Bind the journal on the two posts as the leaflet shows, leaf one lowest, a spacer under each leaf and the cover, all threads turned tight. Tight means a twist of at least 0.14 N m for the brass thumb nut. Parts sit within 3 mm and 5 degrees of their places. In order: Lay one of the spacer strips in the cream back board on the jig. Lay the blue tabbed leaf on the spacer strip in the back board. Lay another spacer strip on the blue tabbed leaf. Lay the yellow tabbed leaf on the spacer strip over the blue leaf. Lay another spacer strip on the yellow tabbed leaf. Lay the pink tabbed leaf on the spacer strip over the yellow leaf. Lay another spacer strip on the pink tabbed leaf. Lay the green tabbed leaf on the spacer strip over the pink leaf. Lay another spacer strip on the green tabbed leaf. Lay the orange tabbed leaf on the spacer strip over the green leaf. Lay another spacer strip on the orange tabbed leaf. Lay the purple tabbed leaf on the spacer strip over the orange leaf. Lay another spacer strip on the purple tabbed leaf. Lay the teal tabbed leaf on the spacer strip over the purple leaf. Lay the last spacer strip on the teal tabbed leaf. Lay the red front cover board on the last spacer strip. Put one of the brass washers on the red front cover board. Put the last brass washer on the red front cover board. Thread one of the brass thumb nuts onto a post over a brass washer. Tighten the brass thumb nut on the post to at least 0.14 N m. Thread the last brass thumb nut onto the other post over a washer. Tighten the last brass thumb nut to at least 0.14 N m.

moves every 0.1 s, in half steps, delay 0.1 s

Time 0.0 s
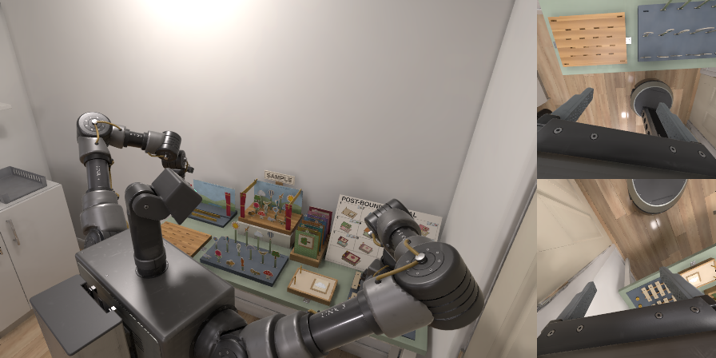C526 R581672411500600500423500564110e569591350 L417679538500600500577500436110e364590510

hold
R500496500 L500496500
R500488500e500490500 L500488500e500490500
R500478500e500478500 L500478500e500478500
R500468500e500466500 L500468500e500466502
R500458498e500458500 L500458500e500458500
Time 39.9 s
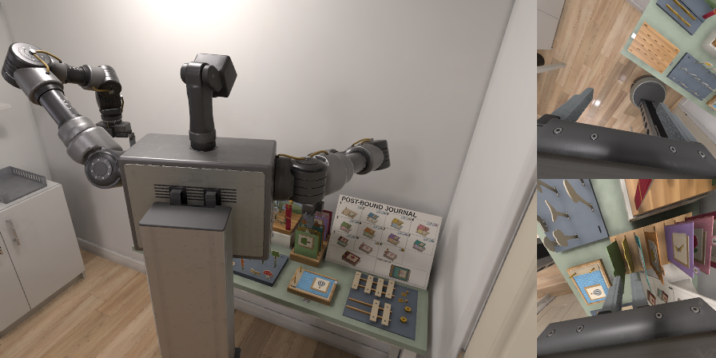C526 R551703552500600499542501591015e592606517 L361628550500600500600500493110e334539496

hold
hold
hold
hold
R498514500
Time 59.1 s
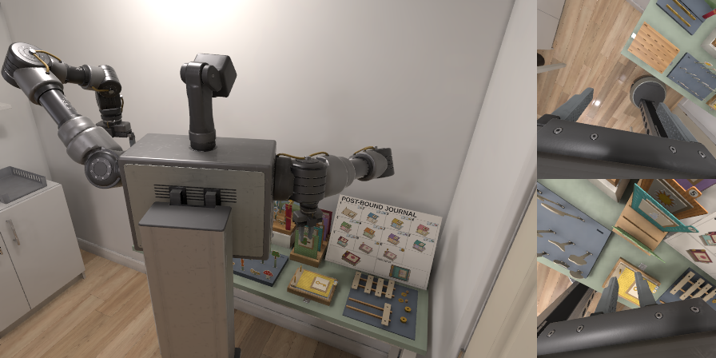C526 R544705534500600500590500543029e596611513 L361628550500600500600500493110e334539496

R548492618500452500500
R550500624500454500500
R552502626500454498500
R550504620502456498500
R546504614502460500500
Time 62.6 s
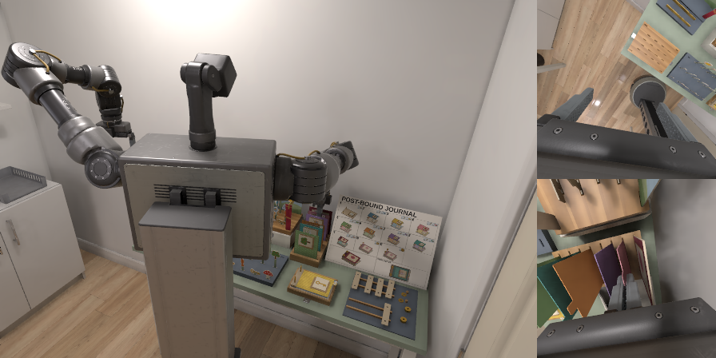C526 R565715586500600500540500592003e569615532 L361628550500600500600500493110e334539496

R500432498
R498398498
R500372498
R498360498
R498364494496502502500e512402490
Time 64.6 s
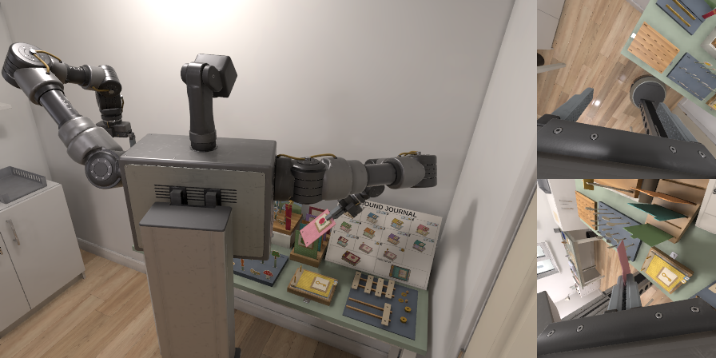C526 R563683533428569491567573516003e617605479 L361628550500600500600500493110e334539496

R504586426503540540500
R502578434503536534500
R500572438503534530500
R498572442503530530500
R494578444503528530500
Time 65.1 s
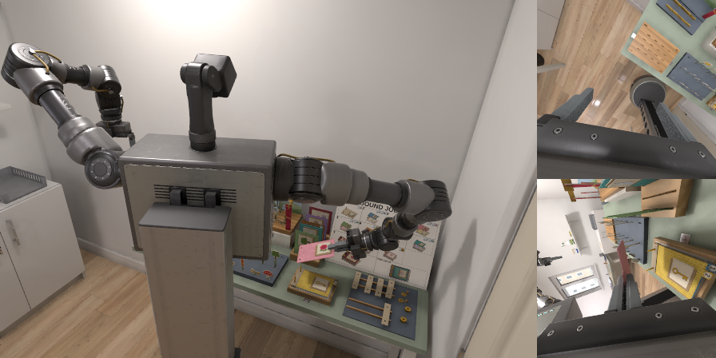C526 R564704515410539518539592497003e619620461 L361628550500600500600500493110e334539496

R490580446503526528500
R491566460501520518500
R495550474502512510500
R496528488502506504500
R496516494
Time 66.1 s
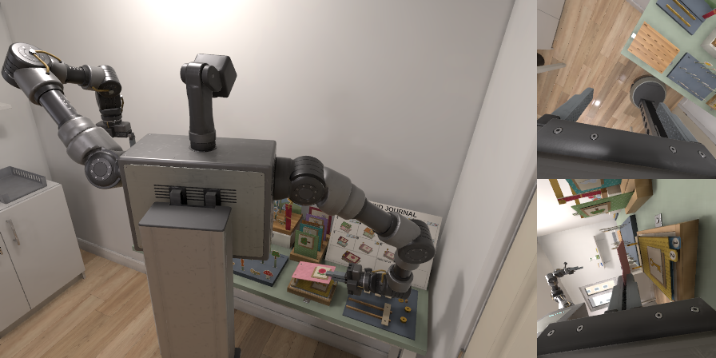C526 R562724502410517540516598493003e610645451 L361628550500600500600500493110e334539496

R500504498
R502508496500502502500
R500508498
R500506500
R500506500
R500508500
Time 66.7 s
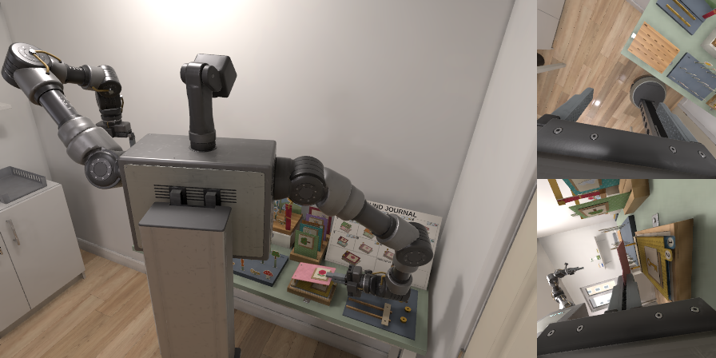C526 R562726501410516541515599493003e609647450 L361628550500600500600500493110e334539496

R500508500
R500508500500500498500
R500506500
hold
hold
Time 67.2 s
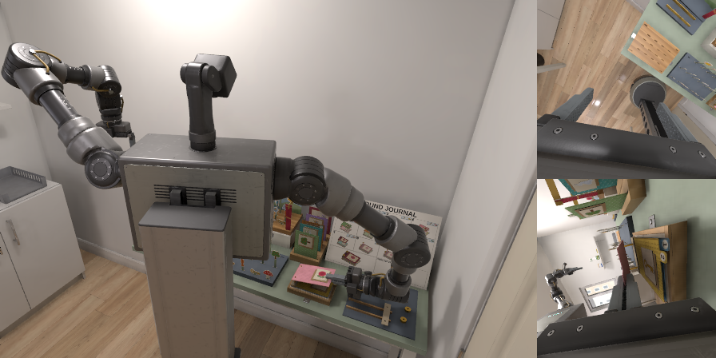C526 R562728501410517541516599493003e608649450 L361628550500600500600500493110e334539496

hold
hold
R498502500498500496500
R498506500496500494500
R498508500496500492500
R498508500496500490500
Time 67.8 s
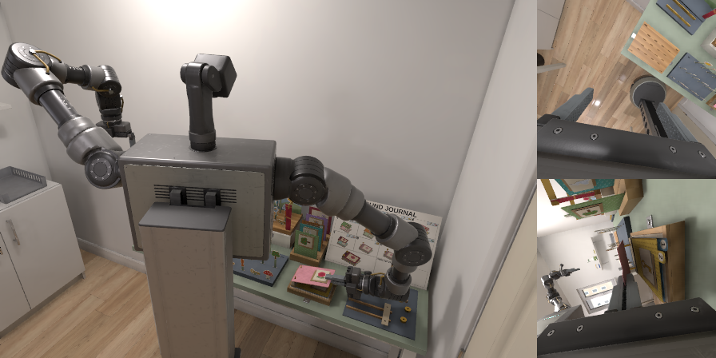C526 R562728501411519540518598492003e608648451 L361628550500600500600500493110e334539496

R500506500496500490500
R500504500496498494500
R500502500
hold
hold
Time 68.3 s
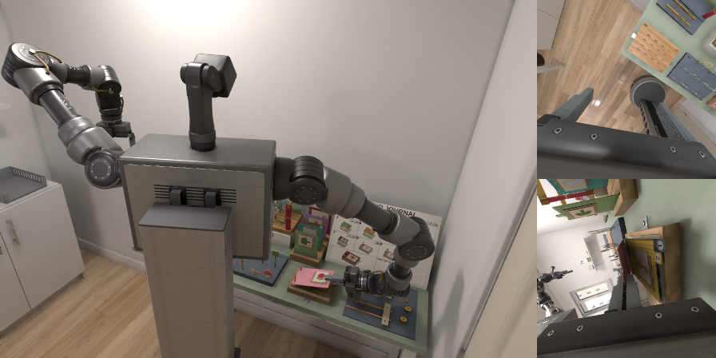C526 R562730502412526539524597490003e610645453 L361628550500600500600500493110e334539496

R500500500500502500540
R500500500500502500540
R500500500500500500540
R500500500500500500539
hold
hold
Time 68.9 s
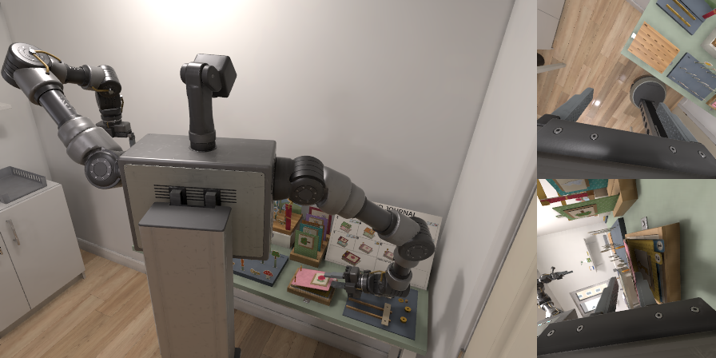C526 R562730502412526540524597490037e610645453 L361628550500600500600500493110e334539496

hold
hold
R508500496
R522500489
R537498483
R545498479500500498500
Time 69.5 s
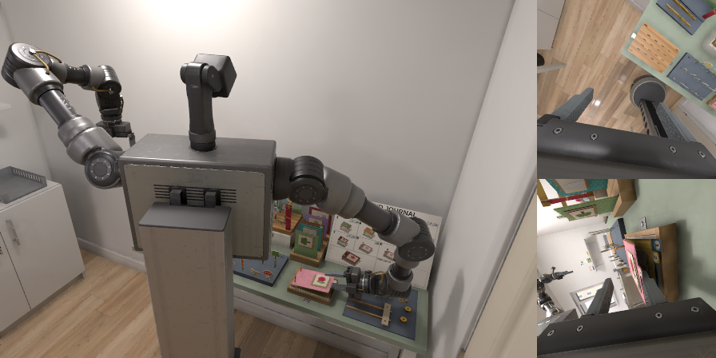C526 R564730501412526540524597489047e610645452 L361628550500600500600500493110e334539496

R549500478494500488483
R551502474489500474500
R557504472481500459500
R563506466478500451500
R565504462476498447500
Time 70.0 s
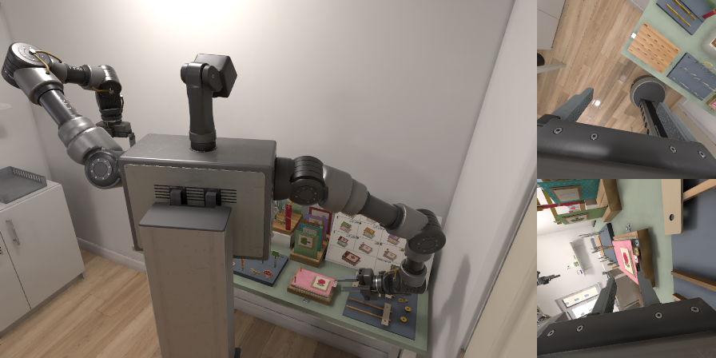C526 R577730495418543537540590483030e616634451 L361628550500600500600500493110e334539496

R565506458476498447500
R567508458476498447500
R567510460476500447500
R569512462474500447500
R571514462474500447500
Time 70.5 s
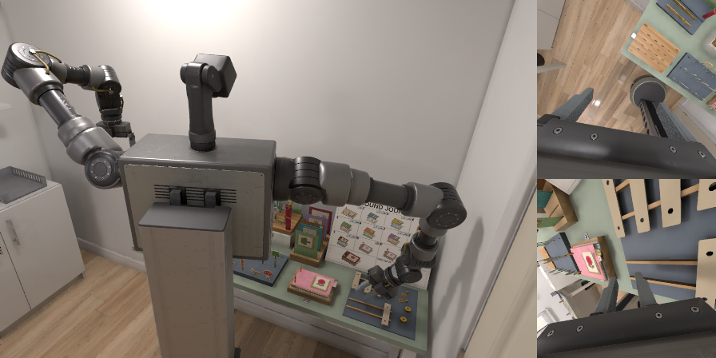C526 R594732485448582524575557467030e622613449 L361628549500600500600500493110e334539496

R569512462476498447500
R569512462476498447500
R559510468479500455500
R545506477485500466500
R528504487491500478500
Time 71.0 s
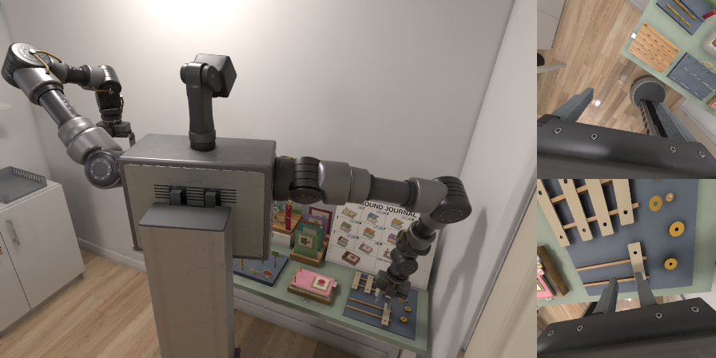C526 R612735475490599504591511460030e622608447 L361628550500600500600500493110e334539496

hold
hold
hold
hold
hold
R498516502
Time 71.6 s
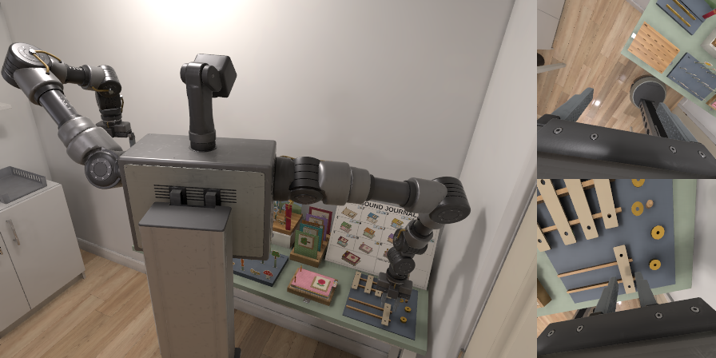C526 R615736473500600500592500460030e622609448 L361628550500600500600500493110e334539496

R498532502
R498538502
R498534502e495524524
R500524502
R500512502
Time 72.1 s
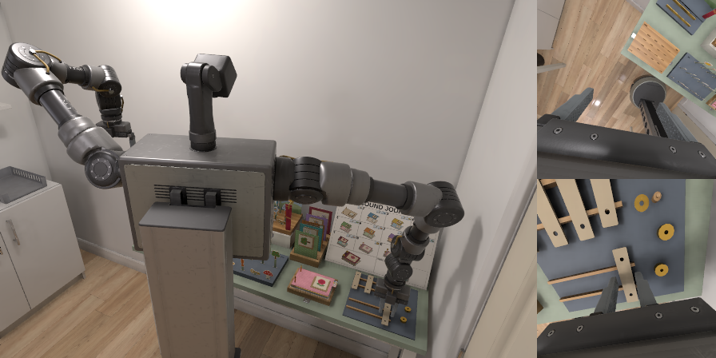C526 R615744474500600500592500460030e621614452 L361628550500600500600500493110e334539496

R500504498
hold
hold
hold
R500500500500500500486
hold
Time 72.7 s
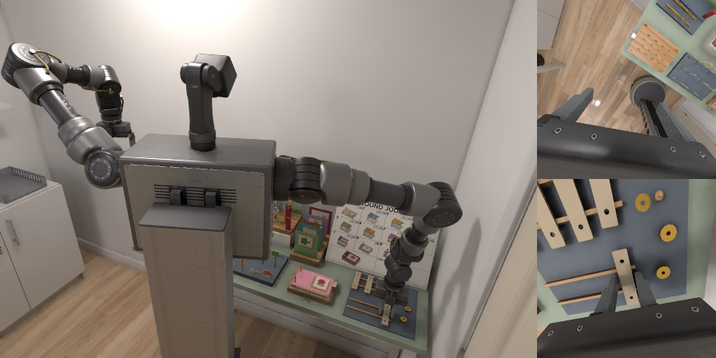C526 R615745474500600500592500460030e621616453 L361628550500600500600500493110e334539496

hold
hold
hold
R500498500500500500493
R500492500500500500504
R498472500
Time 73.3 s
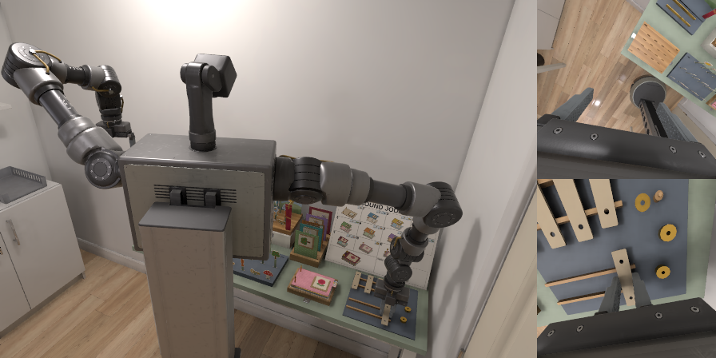C526 R615744474500600500592500460021e621616453 L361628550500600500600500493110e334539496

R492448504
R465434519
R431434536
R402460551
R386486560
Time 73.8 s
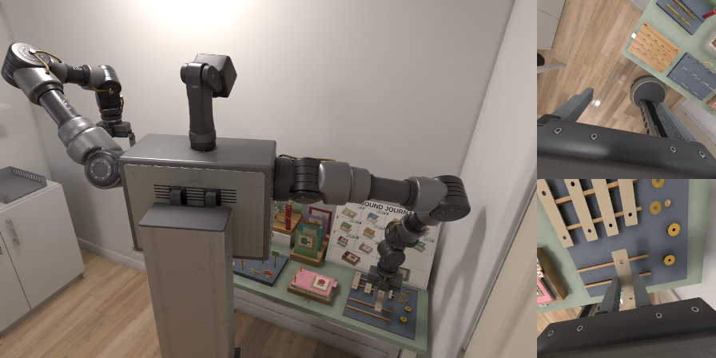C526 R605731478500600500592500460021e622608449 L361628549500600500600500493110e334539496

R378502566
R380504566
R378502566
R380500564e461560607
R380502562e448558616
